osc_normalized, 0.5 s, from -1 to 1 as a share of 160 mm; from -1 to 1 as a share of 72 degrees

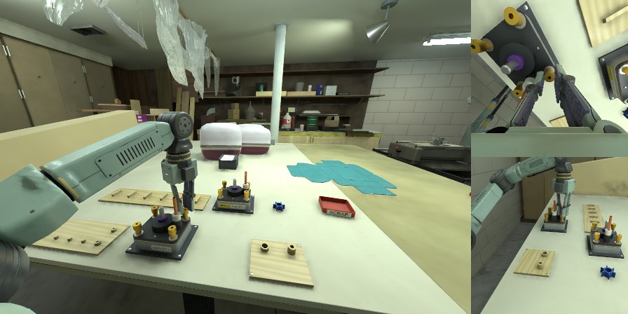R 692 -45 94, 0 0 -100, 50 -87 0, 18. Base. Camera 243 -35 374, 89 -36 -28, -37 -93 0

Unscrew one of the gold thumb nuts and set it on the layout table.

[-0.001, -0.004, 0.007, -0.003, 0.001, 0.822, 0.80, 0.000, 0.000, 0.000]
